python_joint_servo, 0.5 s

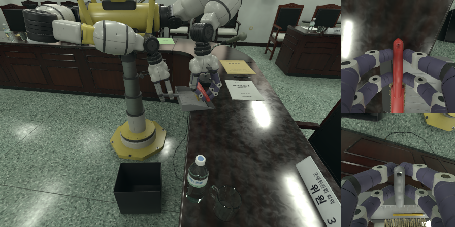R joints 95 -5 -102 100 -90 63 102, 445 263 784, -1 25 -97, -100 -5 0, 3, tips 30 -14 235, 29 14 235, -29 25 238, -29 -19 236. L joints -36 132 23 127 -84 59 -29, 549 481 843, 9 15 -98, 3 -99 -15, 15, tips 30 20 234, 29 -21 234, -29 -21 234, -29 20 234. Torso joints 558. Camera 1411 183 1359, -80 9 -59, 11 99 1
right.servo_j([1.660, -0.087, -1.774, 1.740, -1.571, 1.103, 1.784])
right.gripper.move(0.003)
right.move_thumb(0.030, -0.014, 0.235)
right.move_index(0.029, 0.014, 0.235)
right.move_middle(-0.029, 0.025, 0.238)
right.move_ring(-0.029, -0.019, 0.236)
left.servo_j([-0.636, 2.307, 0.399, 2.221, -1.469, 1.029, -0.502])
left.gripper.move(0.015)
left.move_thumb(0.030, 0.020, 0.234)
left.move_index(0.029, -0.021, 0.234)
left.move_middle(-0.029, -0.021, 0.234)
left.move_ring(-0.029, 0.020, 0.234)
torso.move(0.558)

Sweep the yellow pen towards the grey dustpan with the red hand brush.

right.servo_j([1.661, -0.088, -1.774, 1.740, -1.571, 1.104, 1.785])
right.gripper.move(0.001)
right.move_middle(-0.029, 0.020, 0.236)
right.move_ring(-0.029, -0.011, 0.234)
left.servo_j([-0.559, 2.263, 0.382, 2.206, -1.408, 1.087, -0.591])
left.gripper.move(0.001)
left.move_thumb(0.029, 0.001, 0.226)
left.move_index(0.029, 0.007, 0.222)
left.move_middle(-0.029, 0.004, 0.224)
left.move_ring(-0.029, -0.006, 0.222)
